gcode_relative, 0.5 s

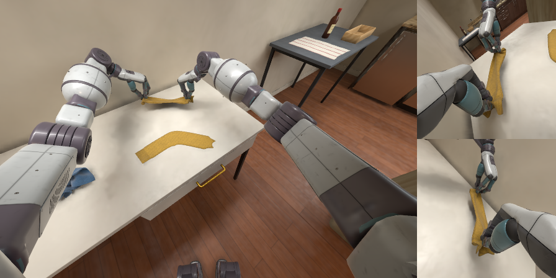R 913 85 229, 3 6 -100, 51 86 6, 0, tips 21 52 152, 31 61 154, 6 61 154. L 931 342 228, 2 -5 -100, -46 89 -5, 0, tips 21 -44 154, 30 -61 154, 7 -59 152. Base. Camera 192 -4 747, 60 -3 -80, -5 -100 0

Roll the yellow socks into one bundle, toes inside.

T1 G91 G1 X0.0 Y0.0 Z0.0 A0.0 B0.0 C0.0 S0.2
